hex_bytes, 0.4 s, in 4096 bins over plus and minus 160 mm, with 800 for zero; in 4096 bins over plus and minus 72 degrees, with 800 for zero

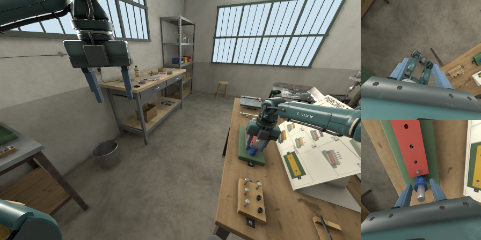R 345 401 409, -1 100 0, 91 1 -41, 46. L -171 112 301, 0 100 1, 97 0 24, 62. Base. Camera 473, 0 53 85, 100 0 0

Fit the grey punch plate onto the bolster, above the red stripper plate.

6FD83B57A80080080095A9CB6F799B8038016AC70B800800800
